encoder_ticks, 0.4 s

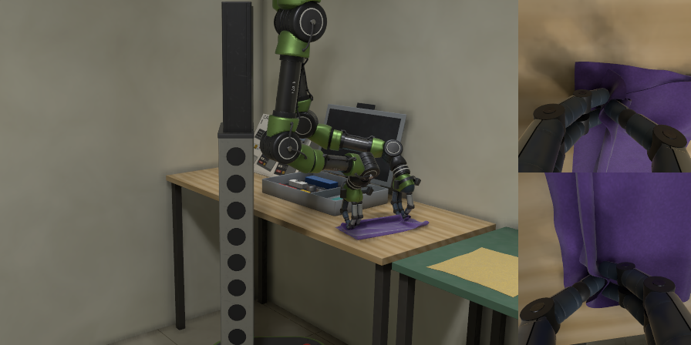R joints -27 -16 96 41 -84 82, 280 -40 24, -1 0 -100, 48 -88 -1, 0, tips 0 -9 144, 12 3 146, -12 2 145. L joints -11 2 78 36 -57 117, 492 83 24, 0 0 -100, 49 -87 1, 0, tips 0 8 145, 12 -4 147, -12 -4 146. Torso joints 774. Base. Camera -73 -2202 712, 1 97 -23, 100 -1 0
1745,1865,3137,2511,1097,2980,0,0,-9,144,12,3,146,-12,2,145,1919,2071,2937,2455,1402,3377,0,0,8,145,12,-4,147,-12,-4,146,774,0,0,2048

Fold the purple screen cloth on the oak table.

1745,1867,3125,2513,1105,2973,0,0,-3,140,12,2,143,-12,3,143,1919,2076,2920,2460,1411,3368,0,0,1,140,12,-1,143,-12,-2,142,774,0,0,2048
